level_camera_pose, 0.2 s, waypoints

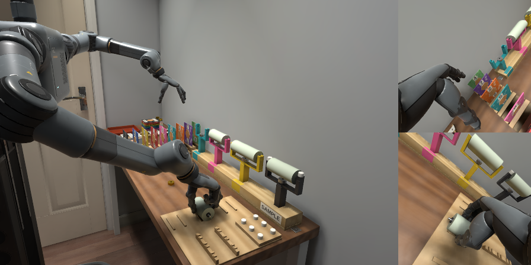R 20 448 692, -1 100 1, 89 0 46, 38, tips 17 17 123, 26 71 124, 6 72 124, -13 40 64. L -135 224 1285, 0 100 0, -99 0 -16, 96, tips 17 13 122, 29 -106 123, 6 -107 125, -18 -107 121. Base. Camera 476, 0 29 96, 100 -2 0
R505612423499600501589500546038t500500500i500500500m500500500r500500500 L466556571500600500401500484096t500500500i500500500m500500500r500500500 B500500500

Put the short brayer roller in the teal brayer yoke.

R505610423499600501589500546023t502519497i499489498m500490497r500500497
